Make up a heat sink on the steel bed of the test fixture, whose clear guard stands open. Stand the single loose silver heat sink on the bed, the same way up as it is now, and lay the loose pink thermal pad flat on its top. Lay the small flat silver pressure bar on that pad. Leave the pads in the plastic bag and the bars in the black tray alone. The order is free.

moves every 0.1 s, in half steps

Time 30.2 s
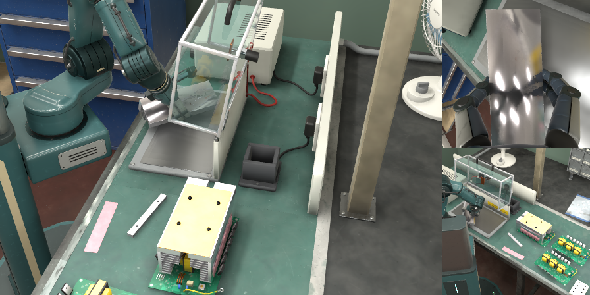C539 R473696534530580552542538417066t500459622i510540623m490539623e427610534

R499518498
R499508498
hold
R499498496
hold
R499500498t500527496i500476497m500476497
Rt500509500i500492500m500492500
R499500498t500499500i500501500m500501500
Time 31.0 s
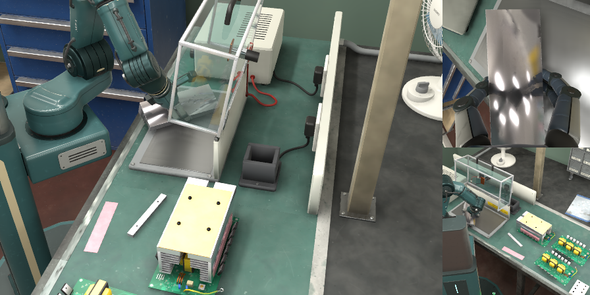C539 R473698534529580552542538418069t500457622i510541623m490540623e428611532

Rt500498500i500502500m500502500
Rt500498500i500503500m500504500
Rt500497500i500504500m500505500
Rt500495500i500506500m500508500
Rt500496500i500504500m500509500
Rt500498500m500510500
Rm500511499
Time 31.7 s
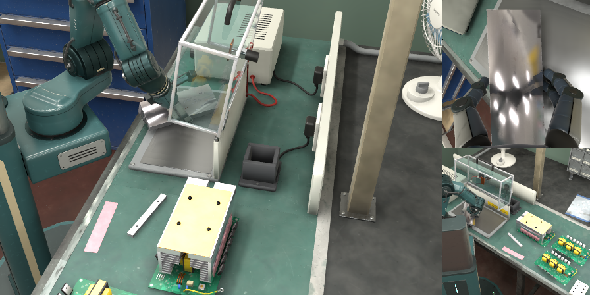C539 R472698534530580552542538418079t500451622i510547623m490542623e428611533

Rt500501500m500512499
Rm500512499
Rm500513499
Rm500514498
Rm500514498
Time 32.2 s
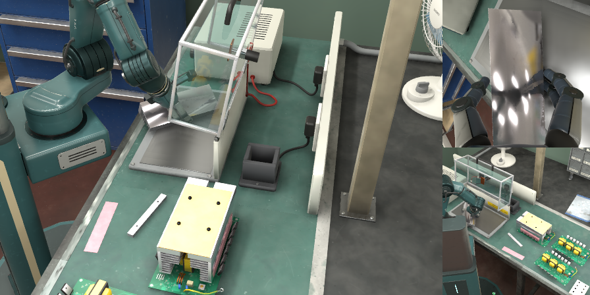C539 R472697534530580552542538418079t500452622i510547623m490544624e428611533

Rm500514498
Rm500515497
hold
Rm500516497
hold
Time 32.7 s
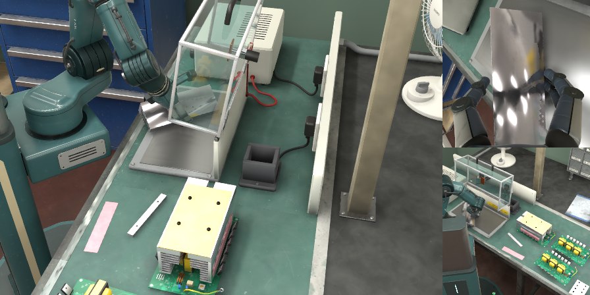C539 R472697534530580552542538417080t500452622i510547623m490546623e428611533

Rt500498500i500501500m500517497
R506496492499498503500i500502500m500518497
R510484484493498504500m500518496
R510474484489498504500m500511497
R508468487482498504500m500494501
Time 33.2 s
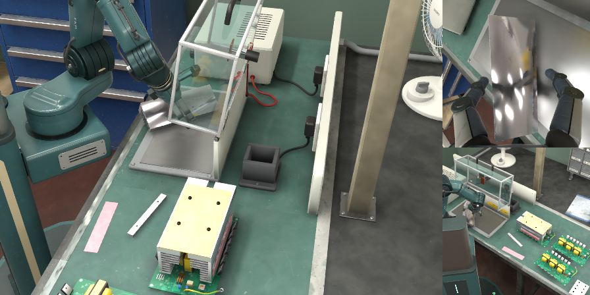C539 R474693531527585546542533415091t500450622i510549623m490563620e427610535

R503470495474498504500m500488503
R497476505469498501500m500488503
R495480512466498500500
R492484515465498503500
R493484517465498501500m500498500
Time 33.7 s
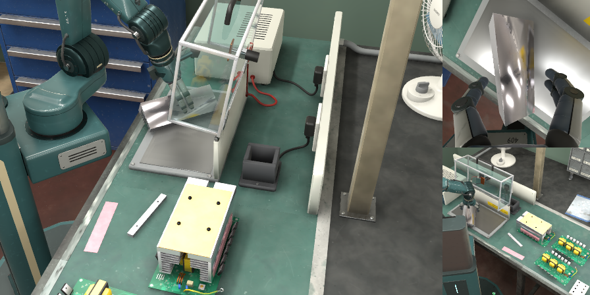C539 R473688533524595518543506410085t500450622i510549623m490550623e414609545

R493486517465500501500
R493488517464500499500
R491492519465500496500
R490496520467500494500
R490500520465500490500
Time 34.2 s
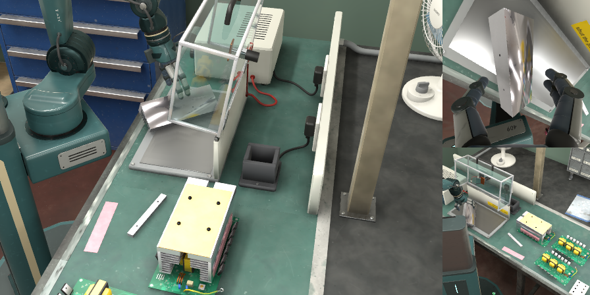C539 R471685538528595485543474414084t500450622i510549623m490549623e403609548

R490506520467498487500
R488510521470498484500
R488516521471498480500
R488518521470498478500
R488518521472498479500
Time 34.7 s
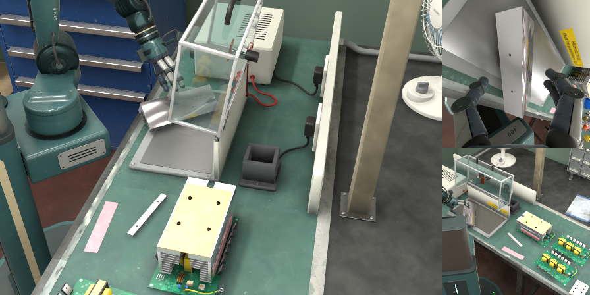C539 R467689544543581460538443427084t500450622i510549623m490549623e400609549

R490518520477498480500e508510527
R492514515483498485500
R494508508488498489500
R499504503494498494500
hold
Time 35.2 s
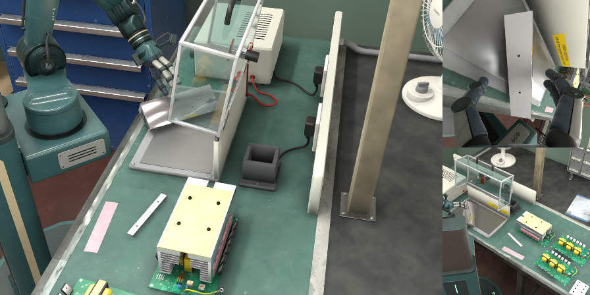C539 R466692547552570451533431436084t500450622i510549623m490549623e402611554

hold
R501502496500502500500t500502500i500497500m500497500
R503502495t500510500i500489500m500489500
R504504492t500511500i500488500m500488500
R505506490t500509500i500488500m500488500
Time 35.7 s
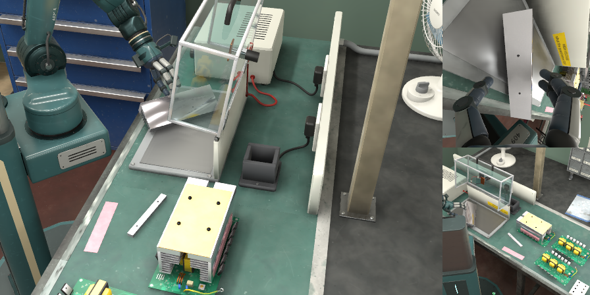C539 R466692546552570451532430436066t500459622i510539623m490539623e402611554

R507506489t500506500i500495500m500495500
R507508489t500504500i500496500m500496500
R507508487t500496500i500497500m500497500
R507508487t500508500i500487499m500488499
R507508487t500502500i500499500m500499500e502508499
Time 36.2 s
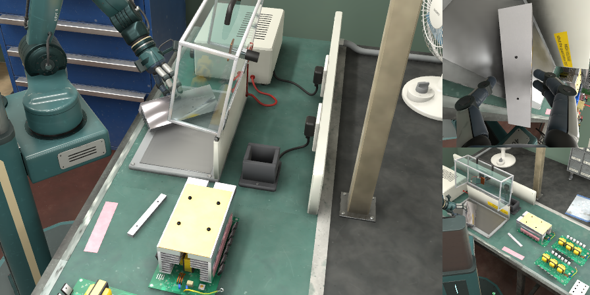C539 R468695544552570451532430436051t500464623i510529623m490530623e405612555

R508508487t500503500
R507508487
R507508487
R505506490
R505504490
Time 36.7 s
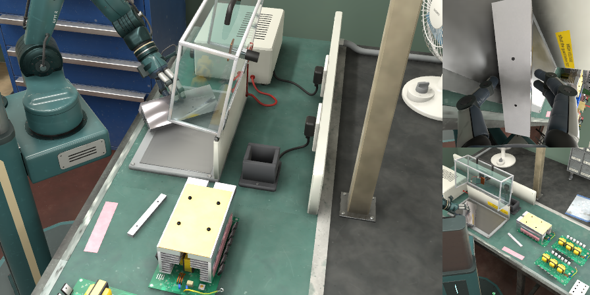C539 R470697541552570451532430436054t500465623i510533623m490533623e407613554

R504504492
hold
R501502497
hold
Rt500499500
hold
Rt500504500i500496500m500496500
R501500497t500512500i500488500m500488500
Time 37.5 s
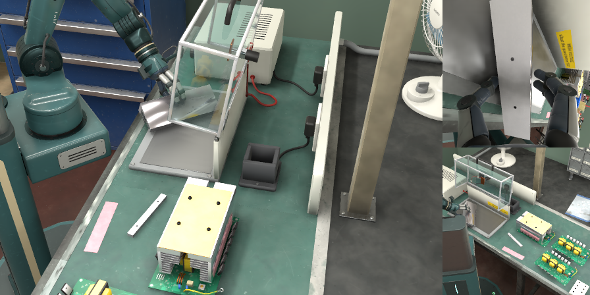C539 R470697540552570451532431436049t500468622i510532623m490532623e407613554

Rt500512500i500488500m500488500
Rt500504499i500497499m500497499
Rt500515495i500490497m500489497
Rt500528489i500480494m500479494
Rt500533485i500476492m500474492
Rt500531486
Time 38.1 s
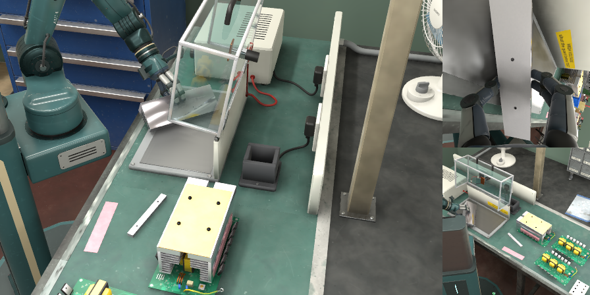C539 R470697540552570450532430436038t500474622i510526623m490527623e407613554

Rt500533485i500474492m500472491
Ri500473491
hold
hold
R501496497506500505500
R503492495511502507500
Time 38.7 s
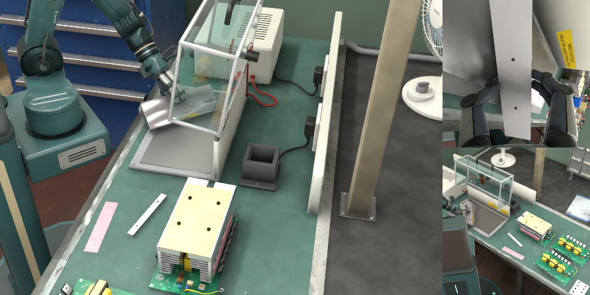C539 R470697540551572452533432434038t500474622i510526623m490527623e407613554

R502490493513500507500
R502490493515500508500
R504490492518500509500
R505488490519500509500
R505488488519500509500
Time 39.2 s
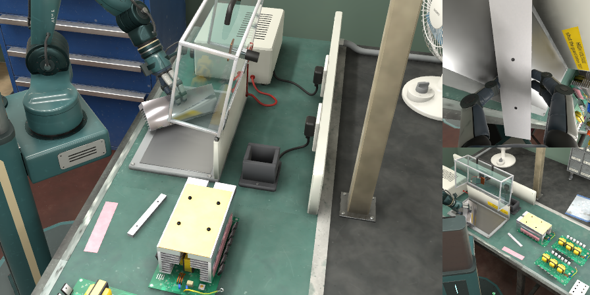C539 R471695538545582464538447424038t500474622i510526623m490527623e404610550

R505488488520500510500
R505488488523500512500
R505486488523498512500
R504486486523492512500
R502486485523486514500
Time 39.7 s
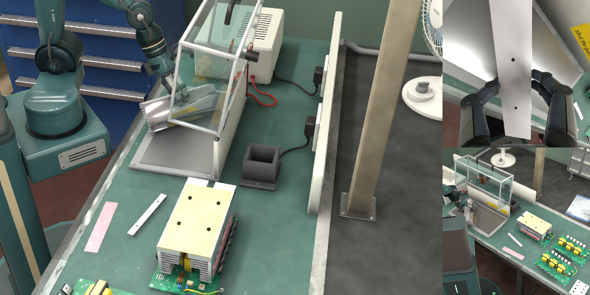C539 R472692535536592484545468417038t500474622i510526623m490527623e403609548

R501488483523482514500
R502490485521478514500
R502490485521474514500
R503492484521472514500
R504494486520474517500
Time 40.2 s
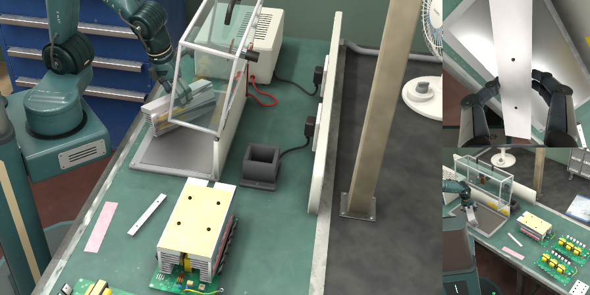C539 R473690532523597511566493425038t500474622i510526623m490527623e411609546

R507494487517476515500
R507494487516480516500
R505496488513484515500
R505496490511486513500
R506496492511490513500
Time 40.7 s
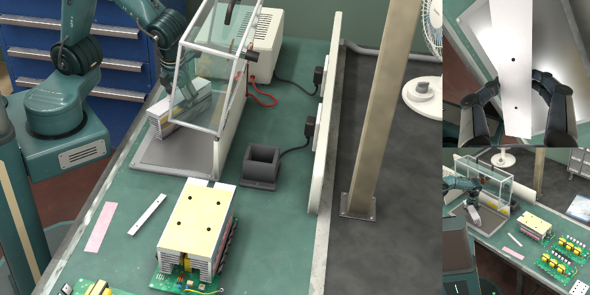C539 R474689530505596526577513438038t500474622i510526623m490527623e424611540

R506496492510496512500
R506498492509498510500
hold
hold
hold
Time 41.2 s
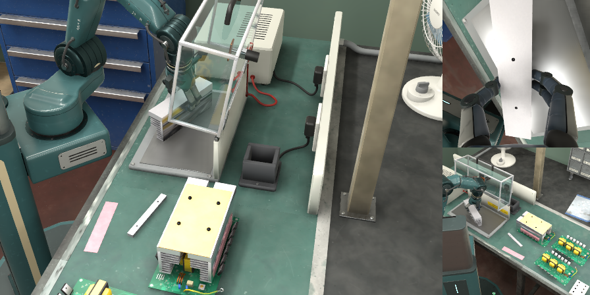C539 R475690530499595531577521440038t500474621i510526623m490527623e429612537

hold
R499496496
hold
R499498498497500499500
R499500498497500497500
R499500498496500495500
R501500497
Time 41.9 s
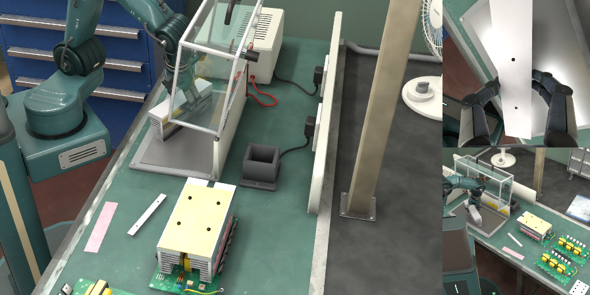C539 R475690530501596529577518439038t500474621i510526623m490527623e428612538

hold
hold
Rt500532486m500471490
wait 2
R499500498t500528490i500476493m500474492
Rt500514499i500491501m500490500
Rt500491506i500511505m500508504
Rt500468503i500529502m500526502
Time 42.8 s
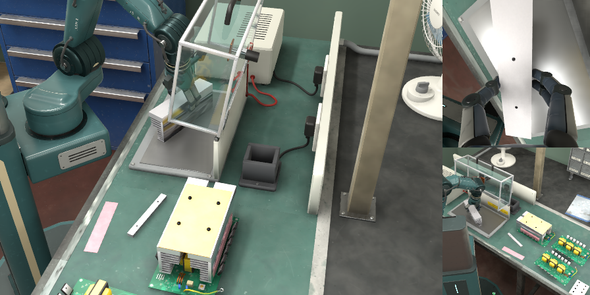C539 R475690530502596529578517439041t500473624i510529625m490529625e428612538

Rt500463498i500531499m500529499
Ri500525496m500523497
Rt500489496m500515496
Rt500495498m500508498
Ri500502499
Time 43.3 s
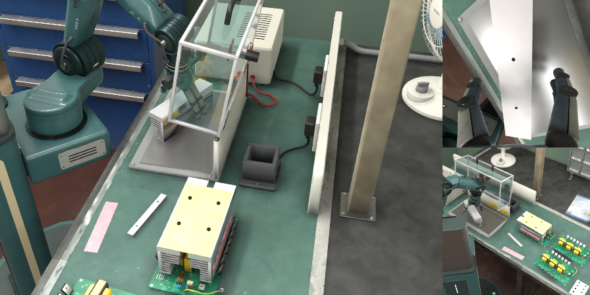C539 R475690530502596529577517439106t500438623i510562624m490561624e428612538

R499494498499498498500t500507499i500492499m500492499
R497484499496496493500t500512500i500488499m500488500
R491472492492496488500t500512499i500490499m500489499
R481458479488494483500t500510500i500490500m500489500
R468458458486490483500t500507500i500488496m500489496
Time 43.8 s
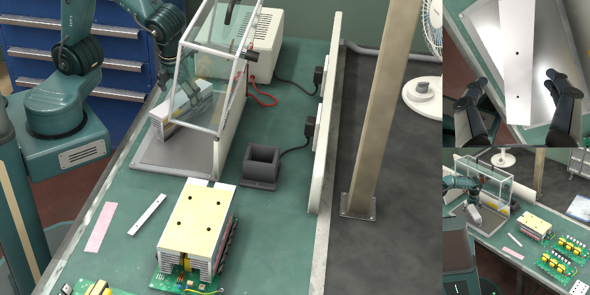C539 R473684528509597523581506441084t500450622i510549623m490549623e421610541

R457468436488486489500t500506500i500488494m500488493
R449480420489484497500t500505498i500487488m500487487
R446492410489482506500t500506495i500489489m500488489e501502483
R447500406490480509500t500507492i500490492m500490493e514502472
R450504402490480507500t500509489i500497496m500497497e529502472
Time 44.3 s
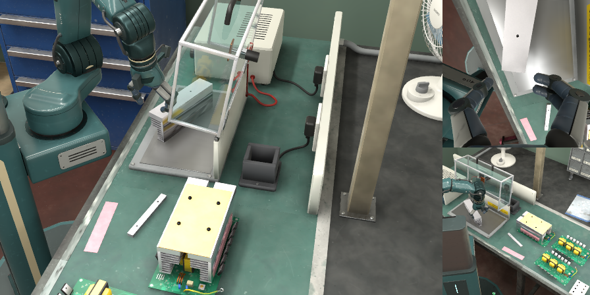C539 R459680506509598515589499455054t500460618i510529610m490529610e417610539

R458506400490482507500t500511490i500498499m500497499e538500469
R464508398490480507500t500509494i500498500e543502457
R469512396489480506500t500506498i500499500m500499500e540504447
R471518396490484503500t500500505i500495499m500495499
R471524396492486502500t500494504i500499500m500499500
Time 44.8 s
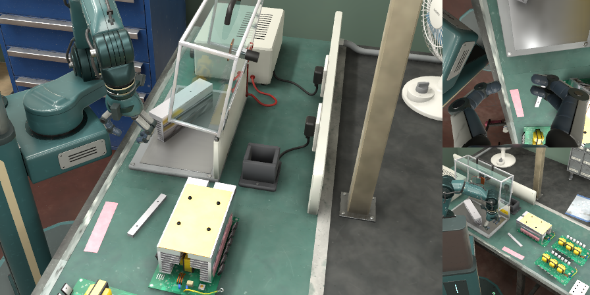C539 R449682479503600507596499471039t500472610i510526609m490525609e428611526

R470530398492488502500t500504498i500499500m500499500
R469534401492488502500t500514492i500494498m500494498e524516423
R469538403494490502500t500501497i500501500m500501500
R471544408494492502500t500501499i500499500m500501500
R472550419494494502500t500496501i500503501m500504501
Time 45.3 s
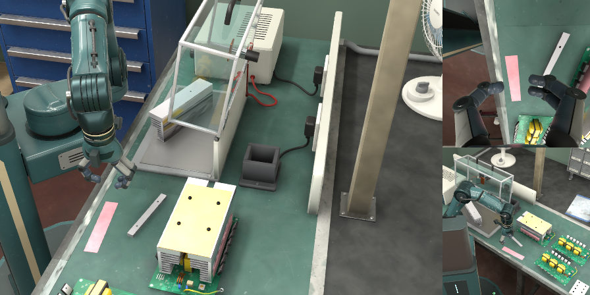C539 R440692452501600503598500481034t500475608i510523608m490523608e433616505

R479550440494494502500m500502501
R489542464
R495528485
R498512494
hold
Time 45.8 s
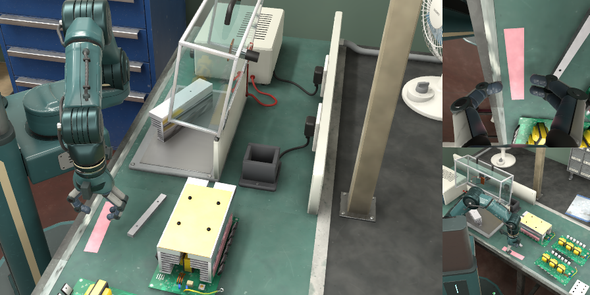C539 R437701443500600500599500484036t500474608i510525609m490525609e433621495

hold
hold
hold
R501500502
R499500504
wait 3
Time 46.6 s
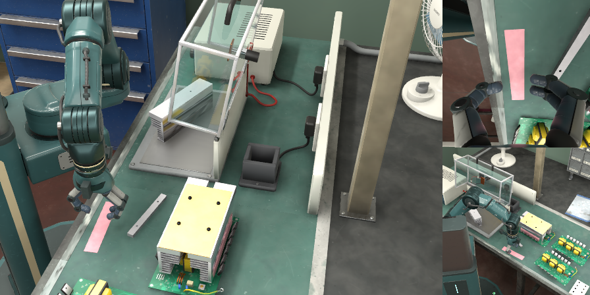C539 R437701443500600500599500484036t500474608i510525609m490525609e433621495

R502510499
R499522498
R499530498
R499534498
R500528500
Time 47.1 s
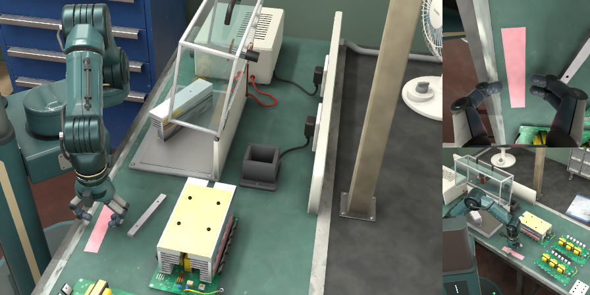C539 R437708443500600500599500484036t500474608i510525609m490525609e433623493

R500520500
hold
R500502500
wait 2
Rt500506500i500495500m500495500
hold
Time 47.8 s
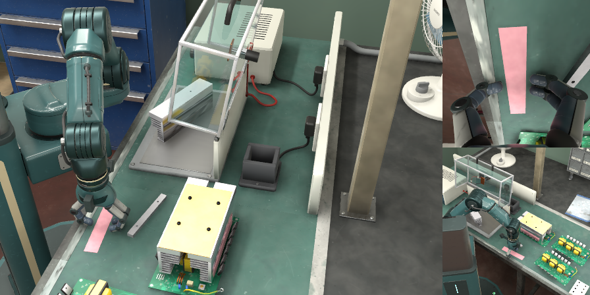C539 R437710443500600500599500484034t500475608i510524609m490524609e433624492

hold
Ri500495500m500495500
Rm500495500
Rt500501501i500496501
Rt500502501
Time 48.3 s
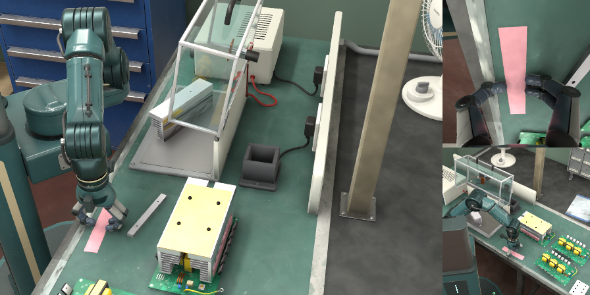C539 R437710443500600500599500484022t500480608i510517609m490517609e433624492

Rt500499500i500500501m500500501
Rt500502499i500498499m500498500
Rm500497499
Ri500497499
Rt500502499
Rm500498500
Rt500502500
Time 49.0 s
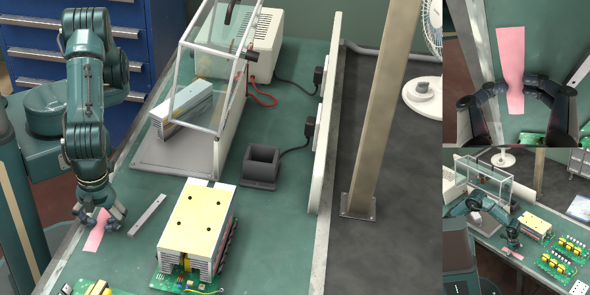C539 R437710443500600500599500484017t500483607i510514608m490514608e433624492

Rt500502500i500498500m500498500
R500494500
R500484500
R500470500
R500456500
R500456500
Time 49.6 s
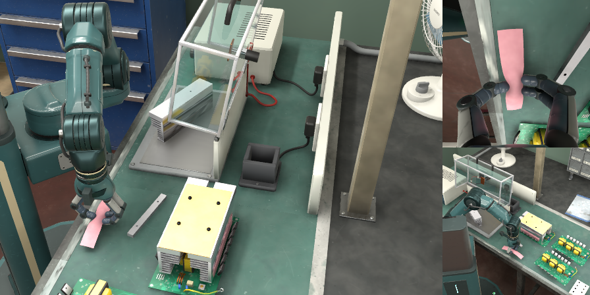C539 R437704443500600500599500484015t500484608i510513608m490513608e433621494

R500466500
R500478500
hold
R500498500i500500501m500500501
Rt500500501
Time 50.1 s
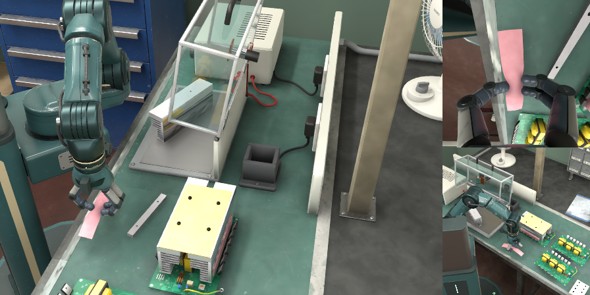C539 R437699443500600500599500484015t500484608i510513609m490513609e433620496

hold
Rm500499500
Rt500501500
R499498503i500499499
R504494511500504500500
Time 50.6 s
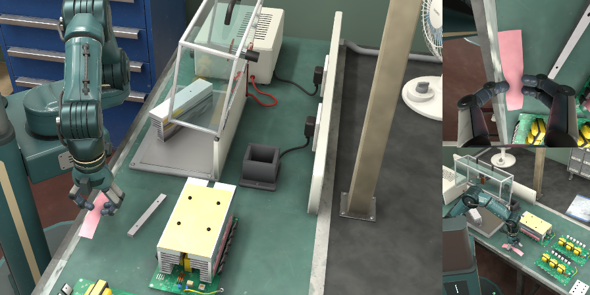C539 R437698443500600500599500483015t500483609i510513609m490513609e433620496

R507488523500510500500
R513478542500518500500i500499500
R519470559500526500500
R524466570500530500500
R526464576502532499500
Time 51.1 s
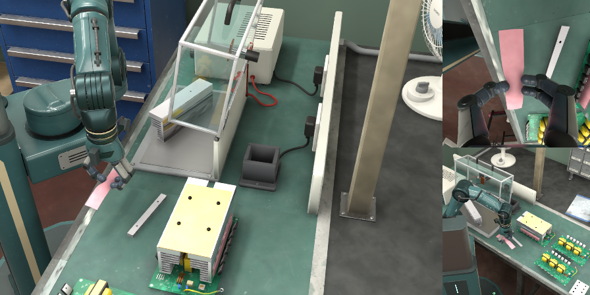C539 R442691458500600499593500462015t500484609i510513609m490513609e433614509

R527462578502534499500
R527462579500532500500m500499500
R527464584500528500500
R526468588502522499500
R526476588502512499500
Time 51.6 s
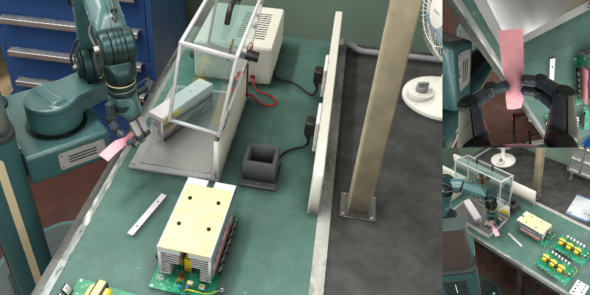C539 R450681482500600499580499440015t500484609i510513609m490513609e428610531

R526482590502506499500
R529486592
R535490590
R542496585
R549500581
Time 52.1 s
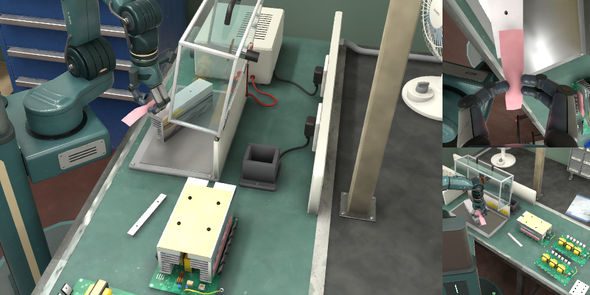C539 R459679507500600499579499438014t500484609i510513609m490513609e418609544

R553500580
R554502579
R553504574
R547506563
R537506545
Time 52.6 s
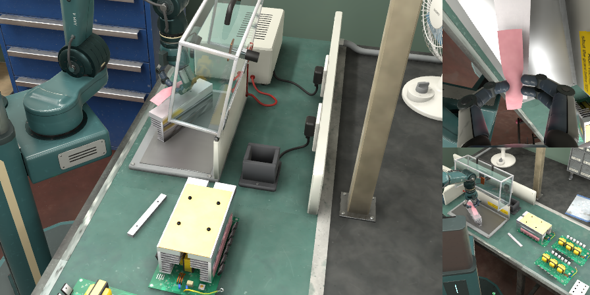C539 R473680527500600499579500438014t500484609i510513609m490513609e419609544

R525504528
R512502513
hold
R501500497
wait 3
R499500496
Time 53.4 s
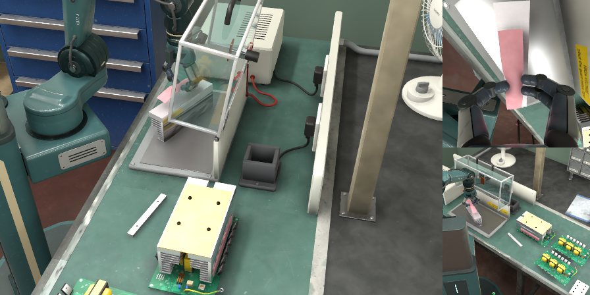C539 R475680530500600500579500438014t500484609i510513609m490513609e421609543

R498500494
hold
R501498497
hold
hold
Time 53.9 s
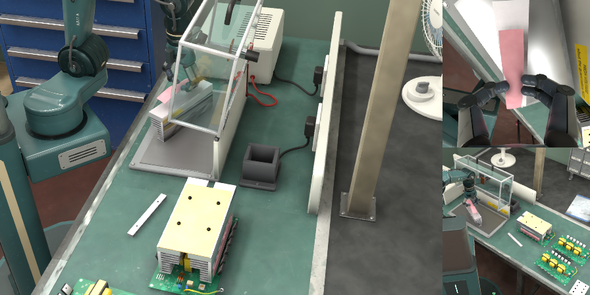C539 R475680529500600500579500438014t500484609i510513609m490512609e421609543

hold
hold
R499508496500498500500
R499518496500494500500
R501524497500494500500
R501526497500494500500
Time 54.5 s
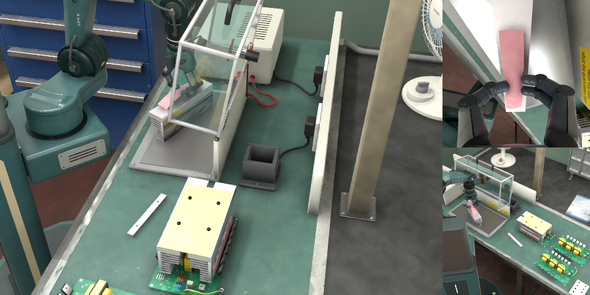C539 R475685529500600499581500441014t500484609i510513609m490512609e423610543

R501522497
R499516498
R499508498
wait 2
Ri500501500m500501500
Rt500497500i500505500m500505500
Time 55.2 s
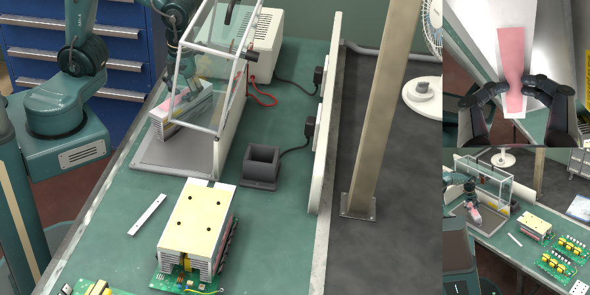C539 R476688529500600499582500442015t500483609i510513609m490513609e424610543

Rt500493500i500509500m500510500
Rt500492501i500510500m500510500
Rt500493500
Rt500496500
Rt500499499
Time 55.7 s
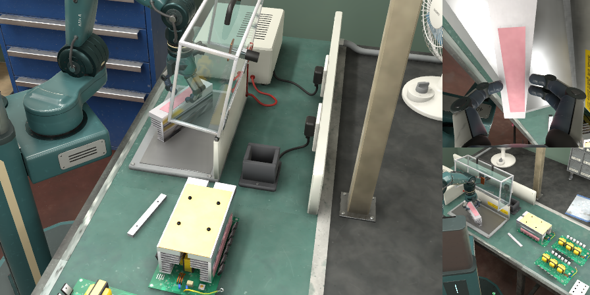C539 R476687529500600499582500442035t500475608i510524609m490524610e424610543

hold
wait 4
R499486496502500499500
R495472491504498499500
R481466472511496494500
R466466452520492490500
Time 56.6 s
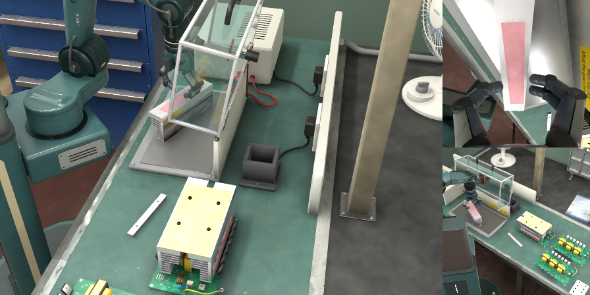C539 R474683527502600503582500443035t500475608i510524609m490524610e421609543

R457478436525490486500
R452492427526490483500e499500490
R451498425528488483500
R449500424528488483500
R454502420526488483500
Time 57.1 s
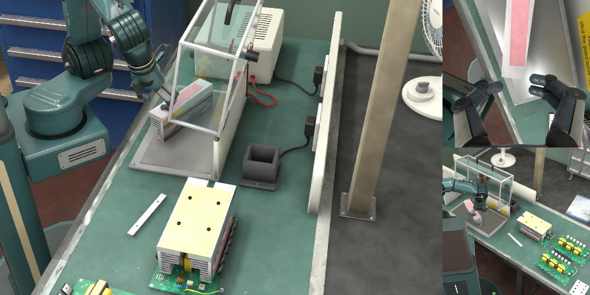C539 R461679508517594530588499452035t500475608i510524609m490524610e422609538

R457504417527488485500e546506414
R460504412527488485500e548510393
R464504406526488483500e536520375
R474506403526488483500
R484510402525488486500
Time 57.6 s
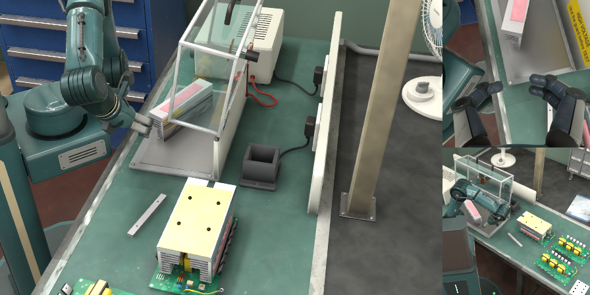C539 R451680484527579555592495461035t500475608i510524609m490524610e432614507

R501520403523490486500
R517530407521492487500
R531540413519492488500
R540546420515494489500
R538552434512496492500
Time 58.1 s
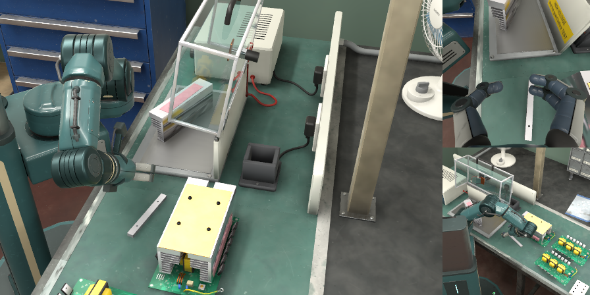C539 R456688459530563572594491468035t500475608i510524609m490524610e437631472

R530554449509498495500
R521546466503498497500e511532448
R514534483e508520472
R505518496e503508489
R503504501500502500500e500500500
